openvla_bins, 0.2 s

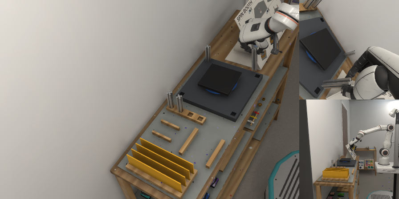R 456 -214 1392, 38 34 86, -85 -24 47, 4, tips 22 48 176, 23 84 178, 10 64 89, -14 60 80, -31 59 73. Base. Camera 1159, -15 -66 -74

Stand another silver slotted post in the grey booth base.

143 130 143 130 141 139 0 128 128 128 128 128 128 128 128 128 128 128 128 128 128 128 128 128 128
